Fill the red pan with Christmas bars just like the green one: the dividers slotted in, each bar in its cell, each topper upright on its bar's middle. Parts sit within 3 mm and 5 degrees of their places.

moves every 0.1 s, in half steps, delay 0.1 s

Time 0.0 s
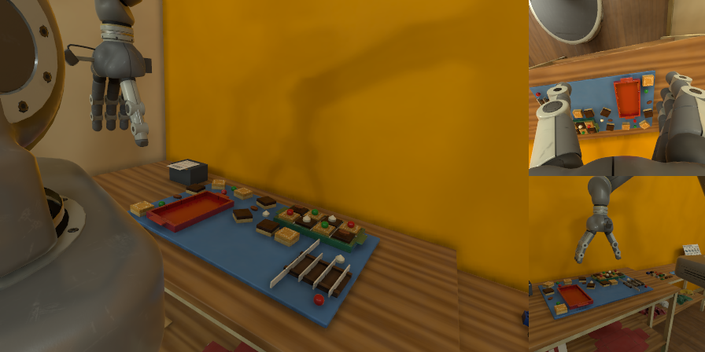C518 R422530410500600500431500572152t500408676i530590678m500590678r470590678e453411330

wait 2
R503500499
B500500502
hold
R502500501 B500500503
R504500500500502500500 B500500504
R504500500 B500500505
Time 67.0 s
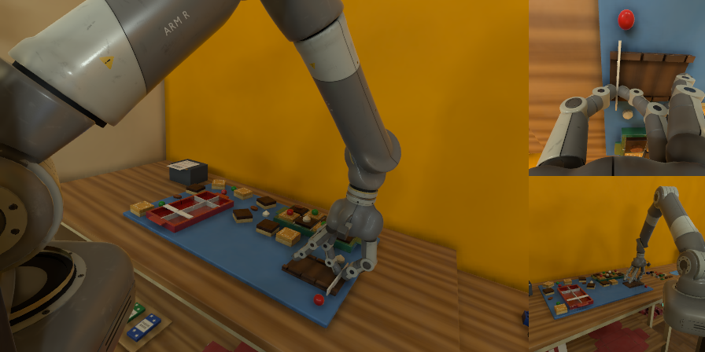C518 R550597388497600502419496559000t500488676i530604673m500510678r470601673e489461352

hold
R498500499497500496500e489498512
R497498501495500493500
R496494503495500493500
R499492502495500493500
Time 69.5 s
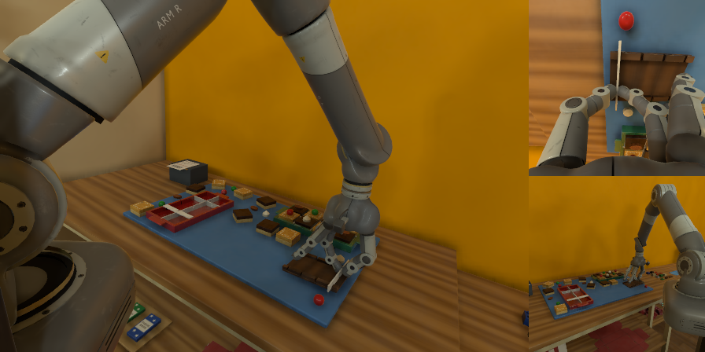C518 R550595388503600498419503559000t500488676i530604673m500510678r470601673e485459355

R501510498503500506500
R502508497508500511500
R503508499507500508500
hold
hold
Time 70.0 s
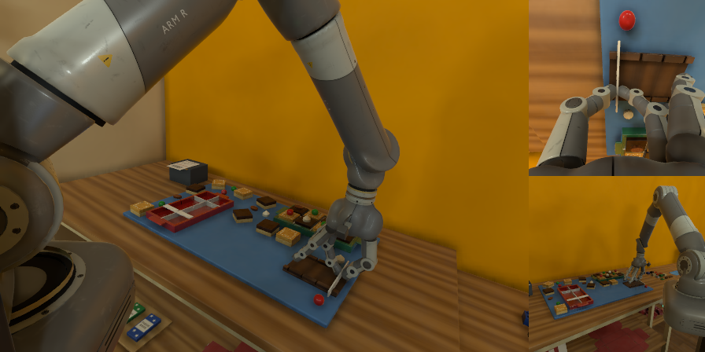C518 R551597388498600502419497559000t500489676i530604673m500510678r470601673e489460353

hold
R497504501496500495500
R496504503491500491500
R495500504491500488500
R496498503491500488500
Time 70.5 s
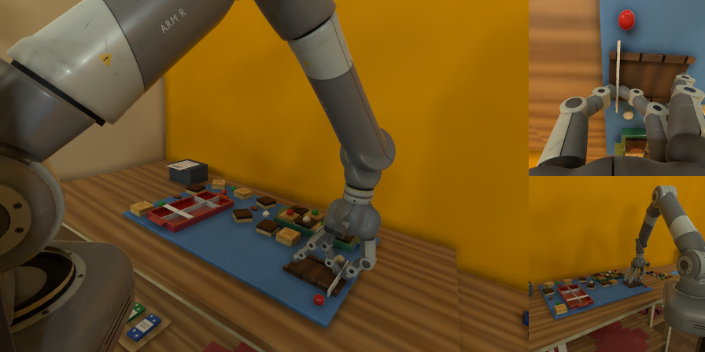C518 R550597388502600498419503559000t500489676i530604673m500510678r470601673e485459356

R497494501493500492500
R497492501
R500490500500500500500
R501488498503500504500
R503490499
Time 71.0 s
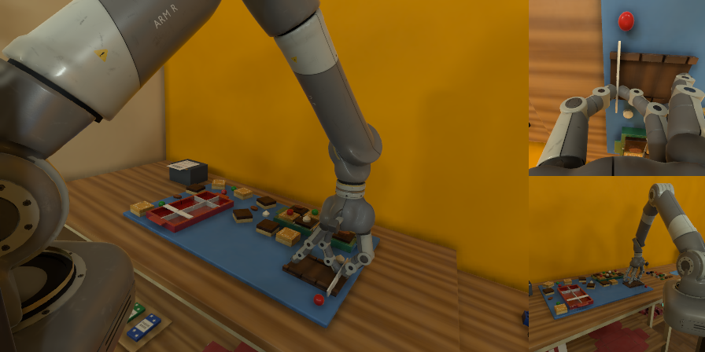C518 R550595389506600496420507559000t500489676i530604673m500510678r470601673e483458356

R502492501
R499496502
hold
hold
hold
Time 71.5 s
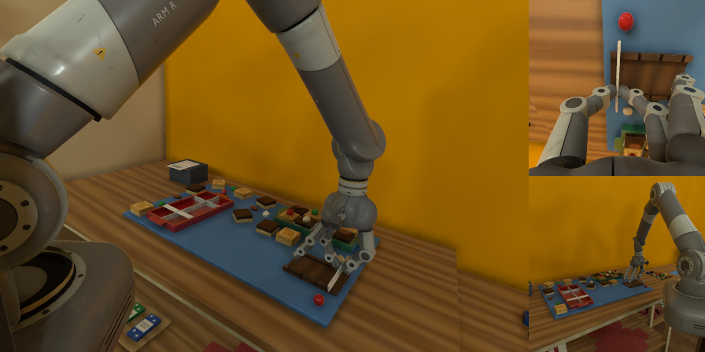C518 R550593389505600496419506559000t500489676i530604673m500511678r470601673e483458356

hold
R489482508500504500500
R473468519500510500500
R447470537502520501500
R426482555501528503500
R410492566501536503500i500507495m500492496r500499501
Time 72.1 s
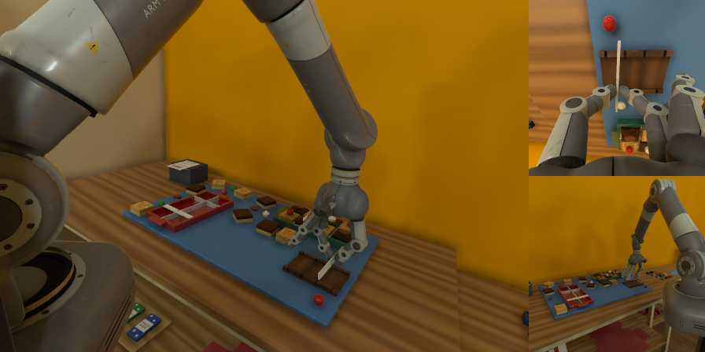C518 R542588395504600497427505568000t500489676i530604673m500510678r470601673e474454358

R403494571503542504500
R401498570503546504500
R404500570503548502500
R406500569503548502500
R408500565503548502500e443502528
